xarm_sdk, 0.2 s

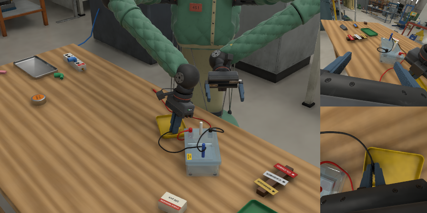R 977 -71 823, 16 -20 -97, -77 -64 1, 8. L 897 110 920, 95 12 -28, 12 -99 0, 110. Camera 2159 54 1640, -85 -12 -52, -13 99 -2
right.set_servo_cartesian([976.6, -70.9, 822.9, 179.7, -15.0, -50.3])
right.set_gripper_position(60)
left.set_servo_cartesian([897.5, 109.6, 920.1, 179.6, -73.9, 7.3])
left.set_gripper_position(850)

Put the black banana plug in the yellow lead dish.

right.set_servo_cartesian([972.4, -74.2, 839.2, 179.8, -15.0, -50.4])
right.set_gripper_position(3)
left.set_servo_cartesian([897.3, 109.6, 920.2, 179.7, -74.0, 7.2])
